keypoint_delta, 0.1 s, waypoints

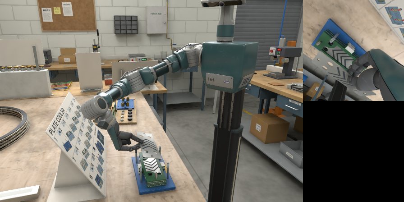R -48 422 741, 92 29 27, -28 96 -9, 0, tips 15 42 125, 24 54 125, 7 53 126, -10 42 56, -22 42 51. Base. Camera 545, 0 32 95, 100 0 0

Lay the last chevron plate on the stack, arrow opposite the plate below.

R509517472501498498501498498t502517493i497492496m499490495r500500500l500500500 B500500500
